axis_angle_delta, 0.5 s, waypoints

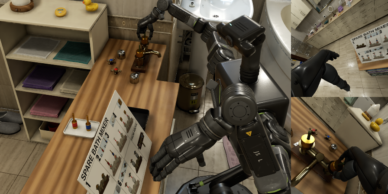R 295 -751 917, 0 0 -100, 98 -18 0, 24, tips 15 18 125, 15 70 126, 7 43 74, -10 41 66, -21 39 60. L 406 392 1215, 0 0 -100, -100 0 0, 96, tips 15 12 123, 21 -106 124, 4 -106 125, -13 -107 122, -28 -104 102. Base. Camera 579 870 1838, -14 -76 -64, -99 16 2

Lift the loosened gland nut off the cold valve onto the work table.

right position: 0.0 0.0 0.0; gripper: 0.5; thumb: 0.2 2.5 -0.7; index: 0.3 -2.6 -0.8; middle: 0.0 0.0 -0.5; ring: 0.0 0.0 -0.5; little: 0.0 0.0 -0.3
left position: 0.0 0.0 0.0
base: 0.0 0.0 0.0
